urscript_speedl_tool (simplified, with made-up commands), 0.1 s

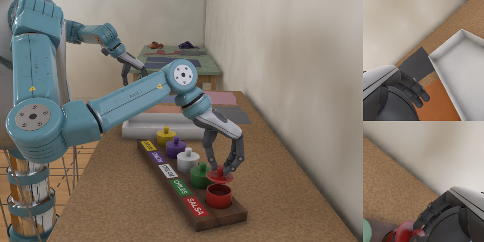R 99 341 707, 0 100 0, 99 0 -13, 9, tips 15 32 124, 22 56 125, 4 57 125. L -172 316 1328, 0 100 0, -99 0 -17, 36, tips 15 -22 124, 21 -72 125, 4 -72 125. Base. Camera 458, 1 32 95, 100 -3 0

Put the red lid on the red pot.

right: speedl(in_tool([0.000, 0.000, 0.000, 0.00, 0.00, 0.00]), a=5)
right: rq_move(255)
right: set_thumb([0.000, 0.000, 0.000])
right: set_index([0.000, 0.000, 0.000])
right: set_middle([0.000, 0.000, 0.000])
left: speedl(in_tool([0.000, 0.000, 0.000, 0.00, 0.00, 0.00]), a=5)
left: rq_move(160)
left: set_thumb([0.000, 0.000, 0.000])
left: set_index([0.000, 0.000, 0.000])
left: set_middle([0.000, 0.000, 0.000])
set_base([0.000, 0.000, 0.00])
